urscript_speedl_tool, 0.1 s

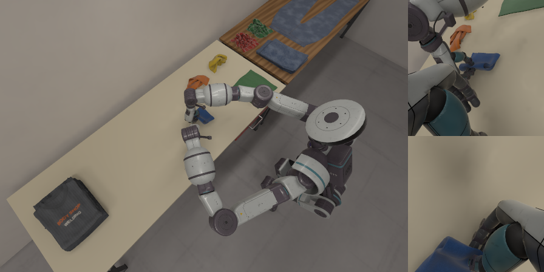R -24 1307 770, 40 83 39, -58 56 -59, 6, tips 21 46 152, 30 73 153, 6 73 153. L -27 1192 535, 1 98 -18, 4 -18 -98, 49, tips 21 -24 153, 30 -92 154, 6 -93 154. Base. Camera 2178, 2 90 43, 100 -2 0

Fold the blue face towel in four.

speedl(in_tool([-0.003, 0.042, 0.022, -0.12, -0.01, 0.00]), a=5) # right
rq_move(255) # right
set_thumb([0.000, 0.000, 0.000]) # right
set_index([0.000, 0.000, 0.000]) # right
set_middle([0.000, 0.000, 0.000]) # right
speedl(in_tool([-0.003, 0.005, 0.003, 0.00, 0.00, 0.00]), a=5) # left
rq_move(150) # left
set_thumb([0.000, 0.000, 0.000]) # left
set_index([0.000, 0.000, 0.000]) # left
set_middle([0.000, 0.000, 0.000]) # left
set_base([0.000, 0.000, 0.00])
